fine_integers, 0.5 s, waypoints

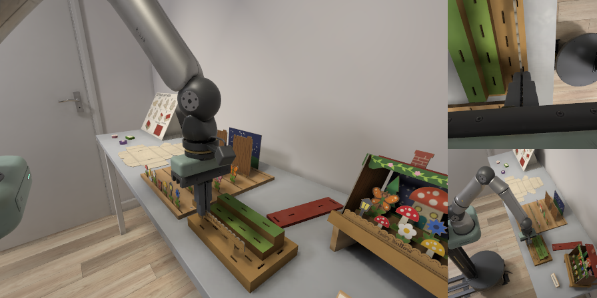R 444 -259 65, 0 0 -100, -100 0 0, 1. Base. Camera 251 -586 315, 58 76 -30, 80 -61 -1
44370,-25945,6507,-22164,22260,104,125,0,0,0

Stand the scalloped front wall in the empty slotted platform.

44350,-26471,5030,-22185,22273,75,0,-52,-4,0
